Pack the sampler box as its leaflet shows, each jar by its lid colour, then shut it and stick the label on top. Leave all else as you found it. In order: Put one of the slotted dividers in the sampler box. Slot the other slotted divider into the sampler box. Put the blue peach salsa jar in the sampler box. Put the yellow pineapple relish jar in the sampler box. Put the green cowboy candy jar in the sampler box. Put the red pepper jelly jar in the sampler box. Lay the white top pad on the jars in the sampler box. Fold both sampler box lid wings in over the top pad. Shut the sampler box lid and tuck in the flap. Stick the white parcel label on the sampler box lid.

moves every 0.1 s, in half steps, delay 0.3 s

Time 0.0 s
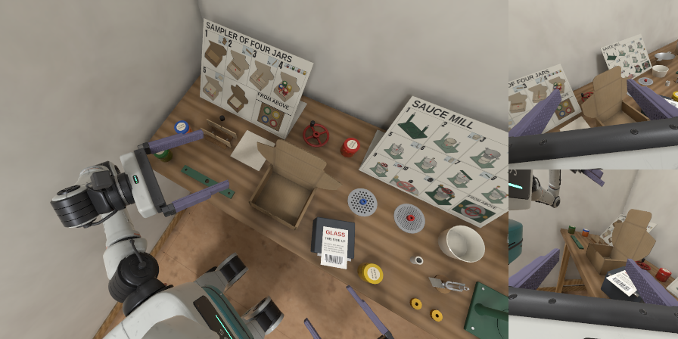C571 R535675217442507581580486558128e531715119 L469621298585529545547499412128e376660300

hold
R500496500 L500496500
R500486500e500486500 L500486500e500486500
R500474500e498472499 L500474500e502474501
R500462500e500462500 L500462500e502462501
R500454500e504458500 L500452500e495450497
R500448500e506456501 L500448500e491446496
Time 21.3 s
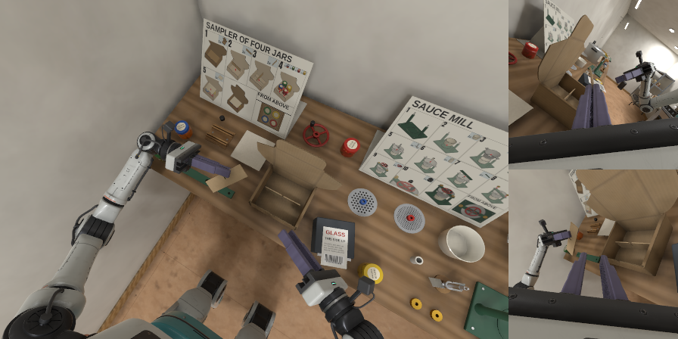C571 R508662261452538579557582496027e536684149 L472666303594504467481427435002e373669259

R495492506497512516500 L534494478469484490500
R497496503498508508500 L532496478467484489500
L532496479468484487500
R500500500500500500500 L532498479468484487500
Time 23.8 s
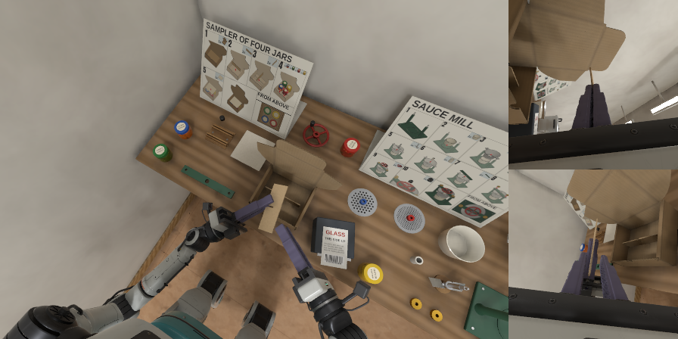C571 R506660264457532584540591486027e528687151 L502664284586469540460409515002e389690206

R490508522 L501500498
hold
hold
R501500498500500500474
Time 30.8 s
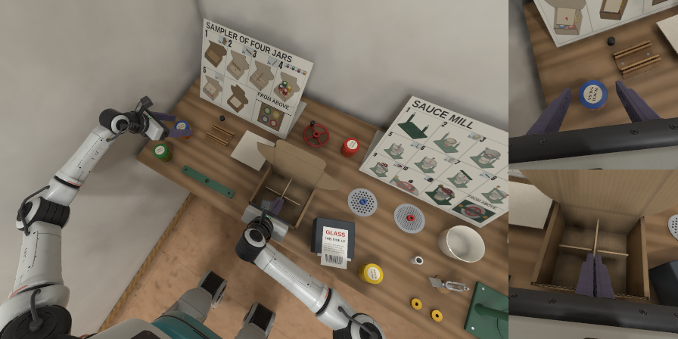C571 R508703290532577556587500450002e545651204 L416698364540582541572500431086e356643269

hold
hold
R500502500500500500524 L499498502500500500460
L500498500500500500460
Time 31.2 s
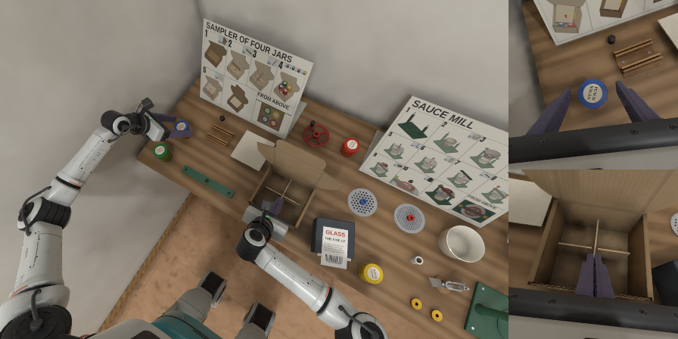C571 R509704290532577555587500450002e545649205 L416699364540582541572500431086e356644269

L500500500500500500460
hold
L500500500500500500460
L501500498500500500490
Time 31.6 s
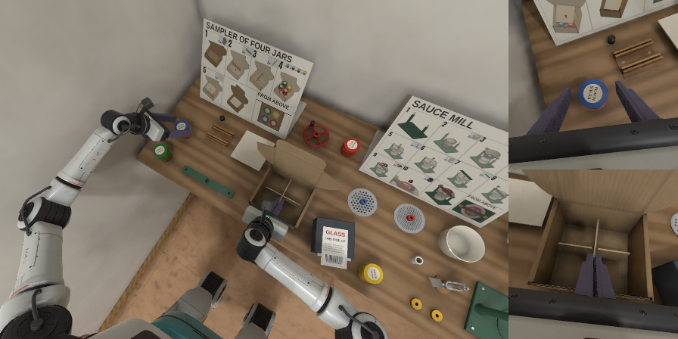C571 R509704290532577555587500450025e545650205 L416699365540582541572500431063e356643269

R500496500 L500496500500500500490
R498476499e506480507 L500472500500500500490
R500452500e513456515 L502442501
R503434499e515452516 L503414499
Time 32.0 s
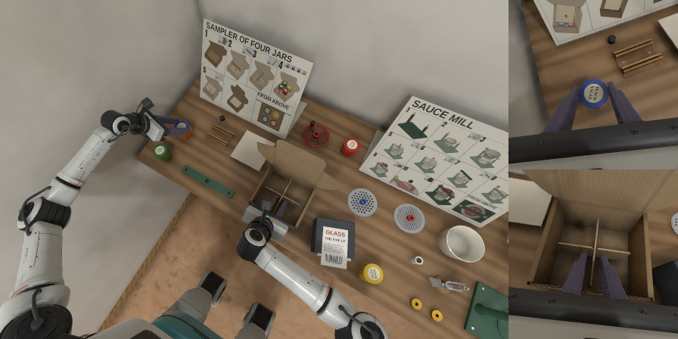C571 R508704290532577555587500450026e545650205 L416699364540582541572500431055e356643269

R508430493498502499540 L510404492500502500500
R532444479497504501540 L532420473500506500500
R558464465496508505540 L552450454500510500500
R580482451493512506540 L573478439501512498500
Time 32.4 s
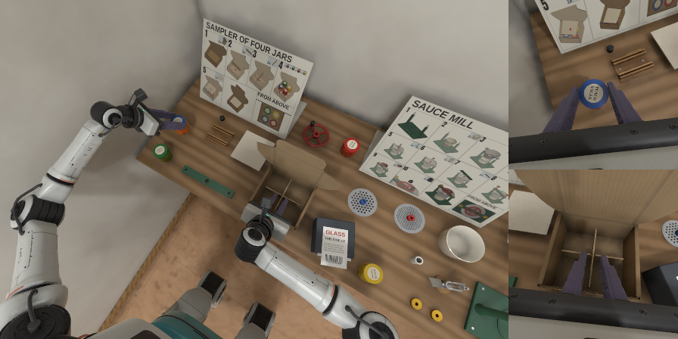C571 R509691289532577555587500450026e548641208 L417683364540582541572500430055e355638271

R591490443493516506540 L581494430501512498500
R595494438496520505522 L585500427500514500500
R597494435500524504500 L585500427500516500500
R595494434503526503500 L585500427498516499500
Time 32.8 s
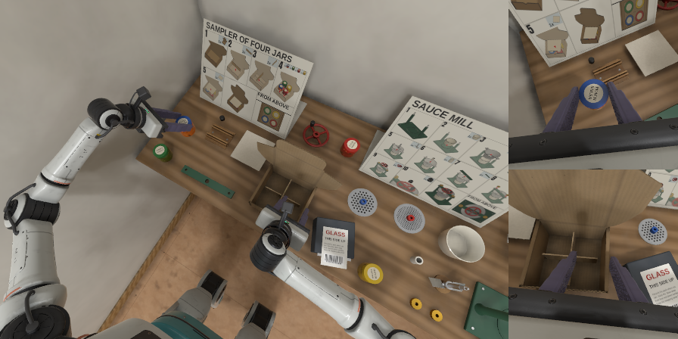C571 R525686279534580549582501443083e560638198 L431677352543582538566500425055e354637270

R593494433505528504500e542490425 L583500426498514499500
R592496430504532502500e540486424 L585500427500514500500
R590496425502534501500 L585500427501514498500
R585500421500536500500 L585500427499514497500
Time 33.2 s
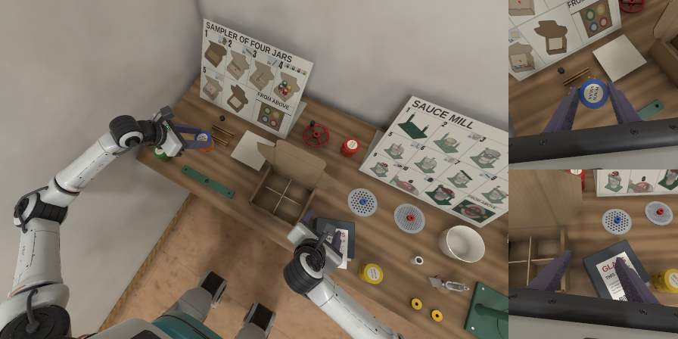C571 R545685265539581544570505429086e571637181 L450677336547582533558500418055e358641272

R581502416497536501500 L585498427498516499500
R575506414494536499500 L583500426500516500500
R567508417490536498500 L583500426501514498500
R552506431490530498500 L582500428500514500500
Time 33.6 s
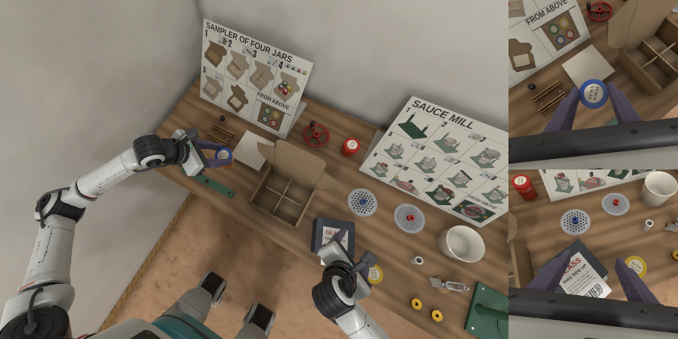C571 R564684248549581533549506413086e576635166 L468677320550582528549500413055e368645275

R535504452494520499500 L584500429498514499500
R518504475496510500500 L584500429499514497500
R506502492498504499500 L579500431501514498500
L562498443500512500500
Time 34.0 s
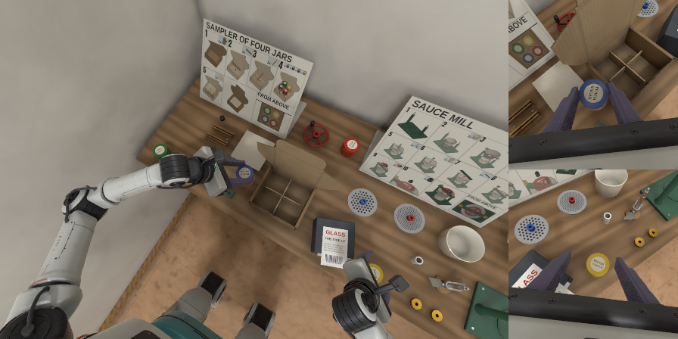C571 R576686233555582517529501404086e578633157 L486678304553582522539500408055e382650278

L543498460500508500500
L522498481
hold
hold
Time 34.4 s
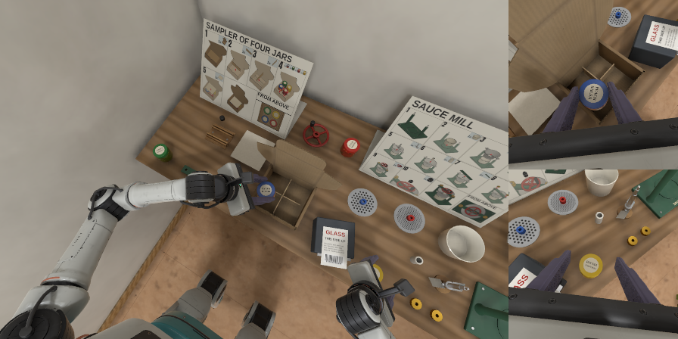C571 R577686232555582516528500404086e578633157 L500678292555582518531500405055e394652279

L498500499
hold
R500506500 L500510500
R502518501 L499528502
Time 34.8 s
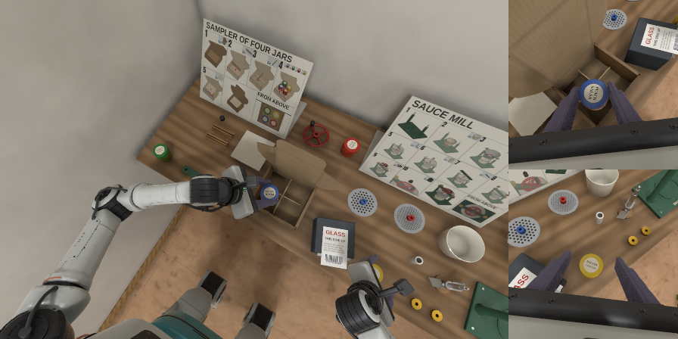C571 R577686232555582516528500404086e578633157 L501678291555582518531500405055e395652279

R504526500 L497546501
R504528500 L498558499
R504528500 L499558497499502502500
R504528502 L500546500
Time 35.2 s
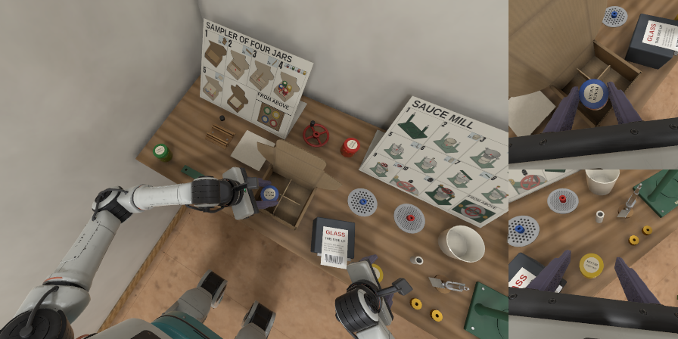C571 R577689232555582516528500404086e578634157 L501683291555582518531500405055e394654277

R504526502e500500500 L500534500500500500500
R502522501 L500526500
R503518499 L498520499
R500518500 L500518500
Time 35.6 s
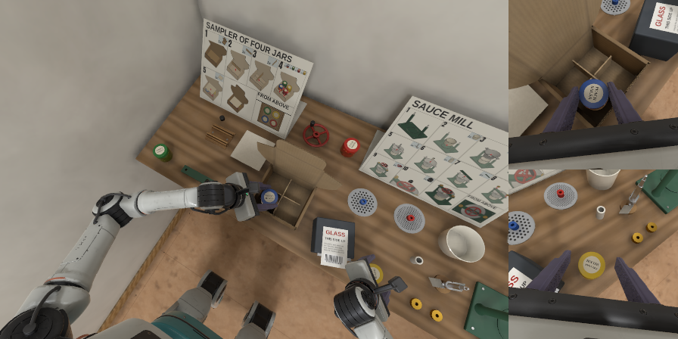C571 R578695233555582516528500404086e577636157 L501694291555582517530500405055e392658275

R500512500 L500514500
hold
hold
hold
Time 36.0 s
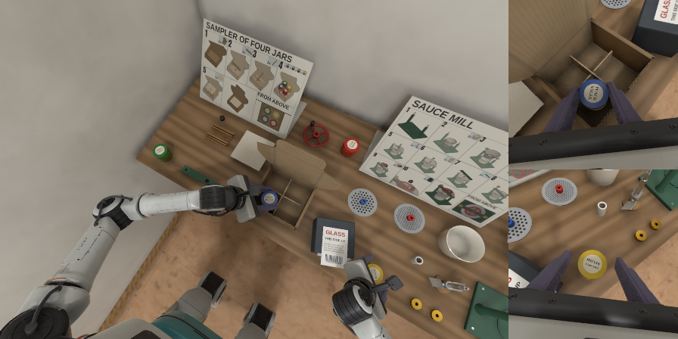C571 R578699233555582516528500404086e577637157 L501698291555582517531500405055e391660273

R500500500500500500460 L500502500500500500510
R500500500500500500460 L500502500500500500508
R500500500500500500460
R500500500500500500460
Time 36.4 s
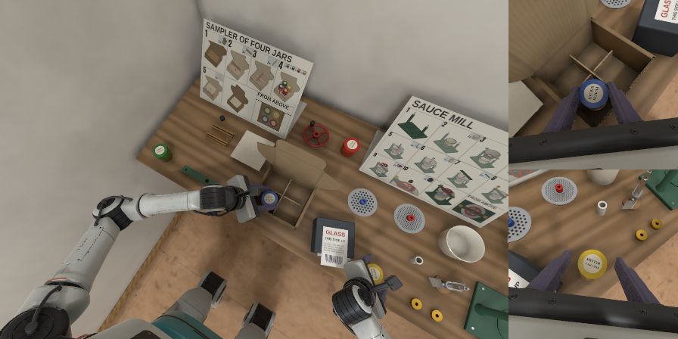C571 R578699233555582516528500404086e577637157 L501698291555582517531500405055e391660273

R498500499500500500460
R498500499500500500490
R500486500499500502490 L500488500
R500458500499500502490 L500466500
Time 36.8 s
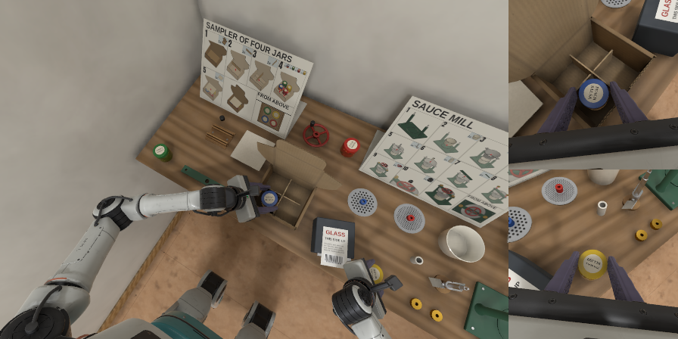C571 R578699233555582516528500404055e577637157 L501699291555582517531500405063e391660273

R501424503 L497444501
R498400508500496500500 L495434502500498500500
R494402523499486502500 L483444508500492500523
R487426542497476505500 L465468519499484502500
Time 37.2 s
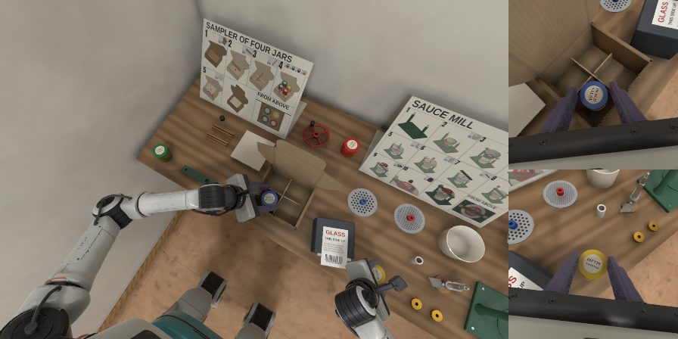C571 R578691233555582516528500404055e578634157 L501692291555582517531500405063e392657275

R480450557496468509500 L447488528499474502500e467502496
R479468563496464509500 L431498534500468500500
R480476561497462507500 L425502538500464500500
R477482560497462507500 L422502539500464500500
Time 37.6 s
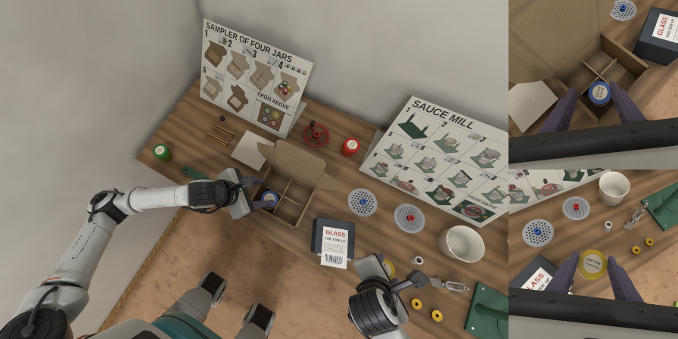C571 R575674241548585522543499410055e579628161 L494684295552582523542500409064e389655276

R470484559497462507500 L422502539500464500500
R464486558497462505500 L422502541502464501500
R460490557500462504500 L422502539502464501500
R456496552500462504500 L421504536499464502500
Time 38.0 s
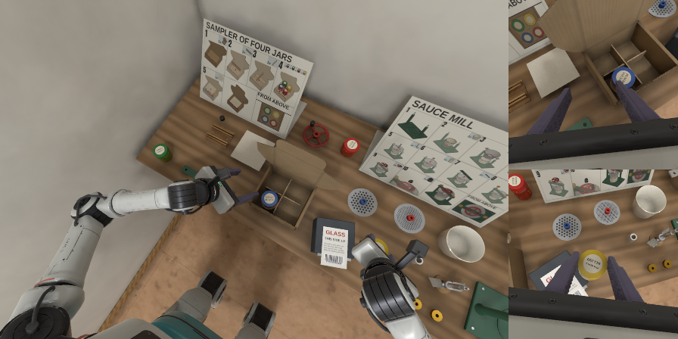C571 R570670254535589531567500426055e578626167 L477684303544582537564499423086e377654274

R450500552499462502500e492496532 L421502538499464502500
R444504549501462498500 L421502538500464500500
R441508547501462498500 L421502538500464500500
R437510546503462499500 L421502536500464500500
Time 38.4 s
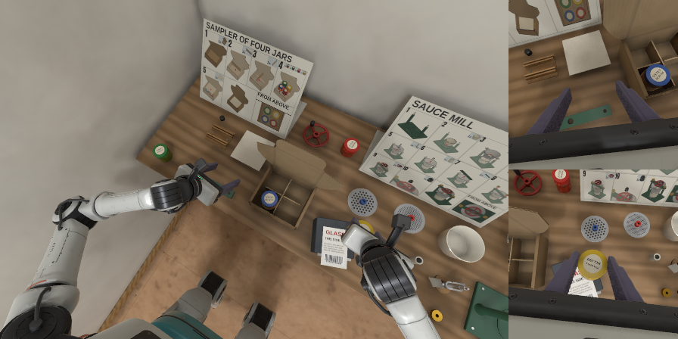C571 R560669266522590538585501448055e576626174 L460685311532582547582500443086e367652271

R436510547503462497500 L420502534499464502500
R434510547503462497500 L420502534501464503500
R434512551505464498500 L420502535502464501500
R434514553509464500500 L420502535500464500500
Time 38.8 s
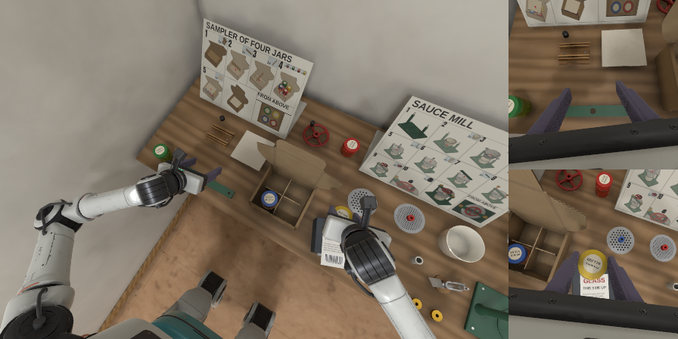C571 R547671276512589544597500475055e573627182 L443685319519582554595500468086e359649268

R434516557511464501500 L420502535500464500500
R434516562513464501500 L420502534499464502500
R441516556513468501500 L420502534499464502500
R455514545510478502500 L419502531500462500500
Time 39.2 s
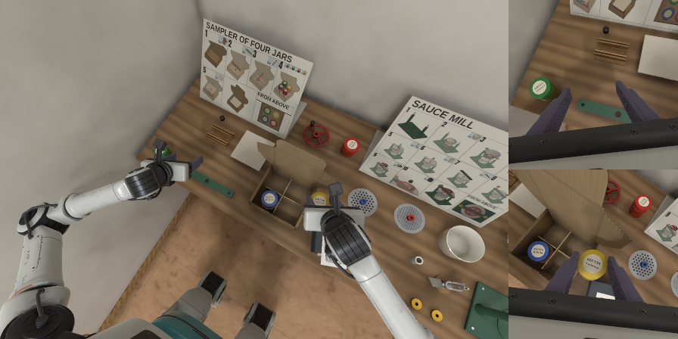C571 R532675288499586550600500502055e568630189 L425686327504582557600500494086e353646265

R473508529508486502500 L419502531502464501500
L421500532502464501500
R497498501 L433500526500470500500
L450502518499478502500
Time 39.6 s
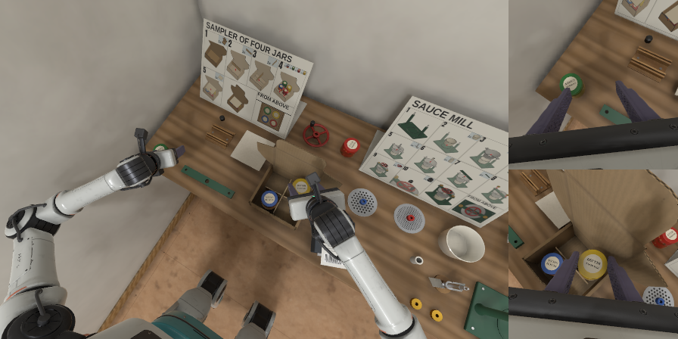C571 R522678298489582555598500520055e564634195 L408686334488582556598500522086e349643264

L470500512499486502500
L489500506
hold
hold
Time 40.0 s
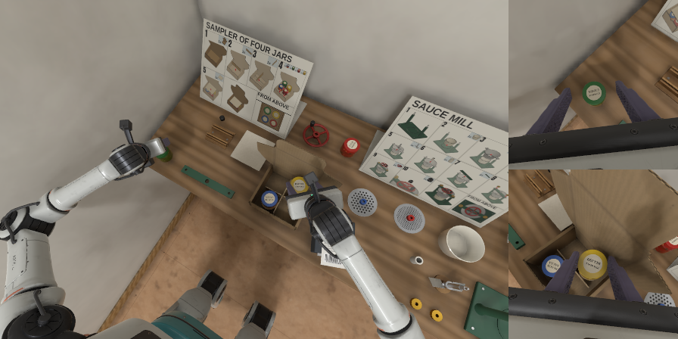C571 R522678298488582556598500521055e564634195 L396686339478582552592500539086e348642264

hold
R500526500 L499514502
R500552500502500501500 L500530504502498501500
R500566500 L501536507
R502562501 L501534507501500498500
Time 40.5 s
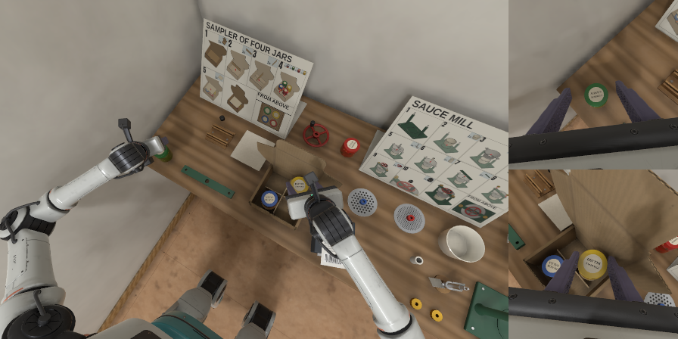C571 R522678298488582556598500521055e564635194 L396686339477582552592500539086e348642263

R500550500 L500532504
R500534500 L499530502
R500526500 L501524503
R500522500 L499518502
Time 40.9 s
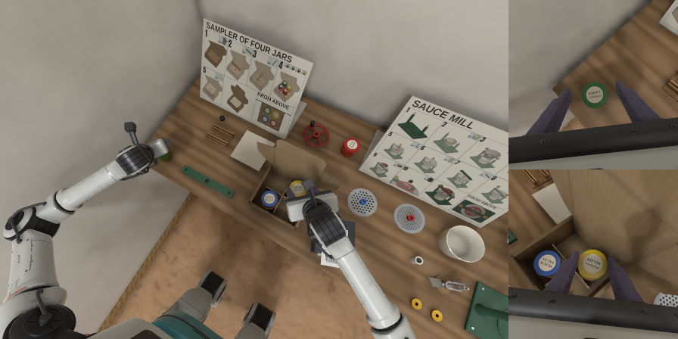C571 R522692299488582556598500521055e562641193 L396694340477582553592500540086e349645263

L500512500
hold
R500498500
R500500500500500500510 L501498498500500500460
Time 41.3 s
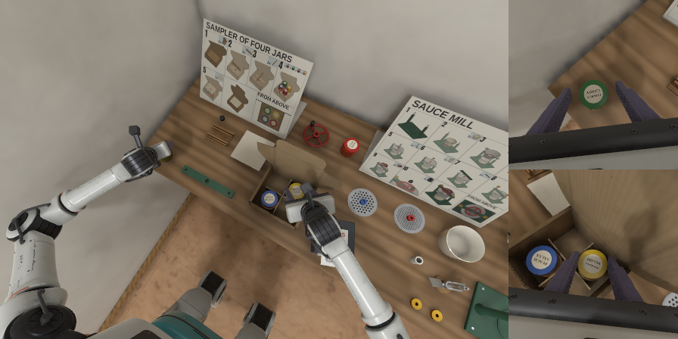C571 R522698299488582556598500521055e562643192 L396699341477582553592500540086e350646262

R500500500500500500508 L500498500500500500460
L500500500500500500460
hold
hold
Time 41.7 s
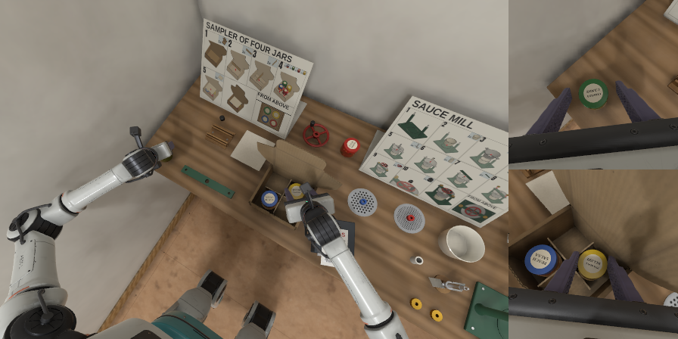C571 R522698299488582556598500521055e562643192 L396699340477582553592500540086e350646262

L500500500500500500460
L500500500500500500490
L500500500500500500490
R501496498 L500494500500500500490
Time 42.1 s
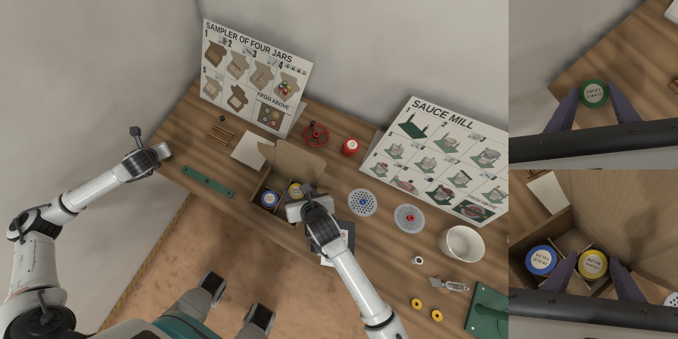C571 R522698299488582557598500521063e562643192 L396699340477582553592500540055e350646262

R500478500 L500470500
R500456500e509474504 L502440501
R501440498 L504414500502502501500
R505436494500498500500 L515402496502506501500
R517450477504492502500 L541422488500516500500
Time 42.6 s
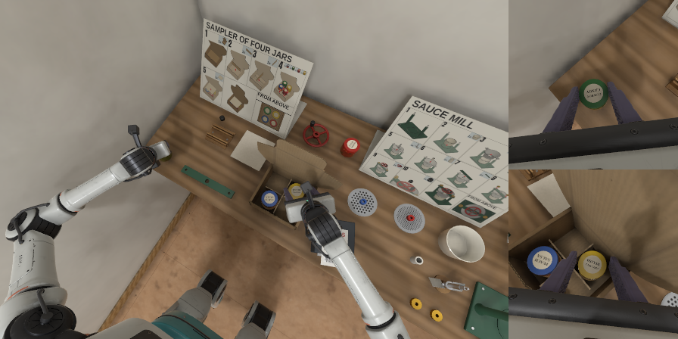C571 R522693299488582557598500521063e563641193 L396693340477582553592500540055e349644263

R533468458505484503500 L568454483500528500500
R548478443506476505500 L585480478500536500500
R558482432509472504500 L591494476500538500500
R561486427511470505500 L592500477500538500500
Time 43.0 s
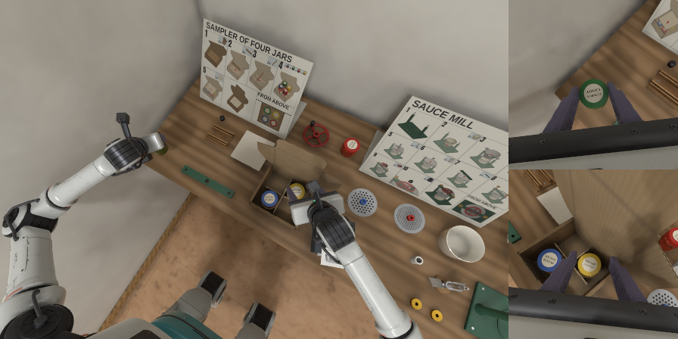C571 R526682294484580558596500526063e568636187 L404677338484582555596500528055e352641266

R560486424511470505500 L593502475500538500500
R559486426511470505500 L593500475500538500500
R554486430509472504500 L591500474501538498500
R543488445507478503500 L591500474501538498500
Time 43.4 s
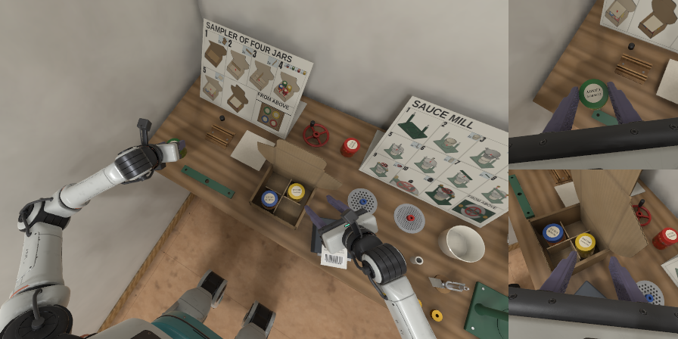C571 R539679278469575558589501546063e576635166 L424677333500582557600500500055e358645269

R529492461505484503500 L592500472500540500500
R516498481 L592500472500540500500
R505500494 L590500471500538500500
L590500471500538500500
